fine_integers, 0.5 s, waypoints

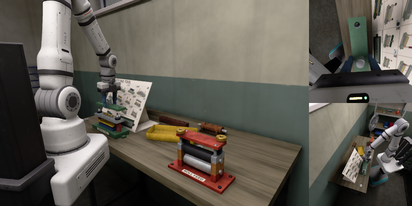R 410 -17 155, 7 11 -99, 82 -57 0, 47. Base. Camera -494 -453 402, 95 20 -25, 20 -98 -5
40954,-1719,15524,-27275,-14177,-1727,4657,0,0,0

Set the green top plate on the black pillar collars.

41933,341,14528,-27208,-14250,-1802,3667,-15,0,0
